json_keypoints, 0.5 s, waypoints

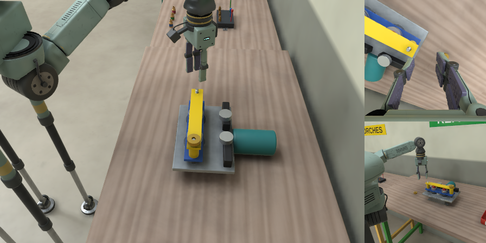R 696 53 176, 0 0 -100, -48 88 0, 44. Base. Camera 708 -645 670, -6 70 -71, 100 7 -1
{"arm": {"points": [695.7, 53.2, 295.6, 711.3, 24.7, 175.8, 680.6, 80.6, 175.4]}, "base": [0.0, 0.0, 0.000]}

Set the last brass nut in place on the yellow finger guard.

{"arm": {"points": [699.6, 143.6, 215.6, 729.9, 133.6, 95.6, 669.0, 152.7, 95.6]}, "base": [0.0, 0.5, 0.000]}
